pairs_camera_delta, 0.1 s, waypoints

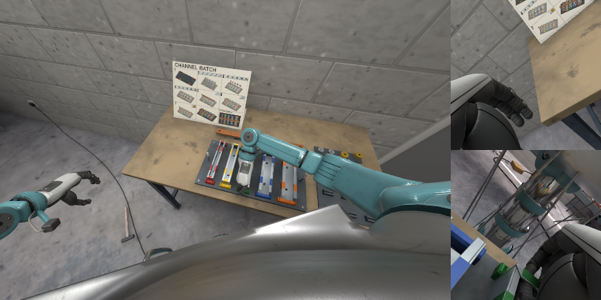R 74 159 636, -3 67 74, -32 69 -64, 0, tips 17 40 106, 19 55 108, 7 44 67. L -460 141 514, 0 45 89, -1 89 -45, 50, tips 15 -14 125, 21 -79 126, 4 -79 125. Base. Head -15 55. Camera 639, 0 -57 -82

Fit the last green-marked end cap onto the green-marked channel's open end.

R: position x=+1 y=-5 z=+2 rotation rx=+0.4 ry=+0.0 rz=+0.1 thumb thumb_x=+0 thumb_y=-3 thumb_z=+0 index index_x=+0 index_y=+3 index_z=-1 middle middle_x=+0 middle_y=+0 middle_z=+0 | L: position x=+0 y=+0 z=+0 grip=+1 thumb thumb_x=+0 thumb_y=+0 thumb_z=+0 index index_x=+0 index_y=+1 index_z=+0 middle middle_x=+0 middle_y=-1 middle_z=+0 | base forward=+0 left=+0 turn_left=+0.0 | head pan=+0.2 tilt=+0.0
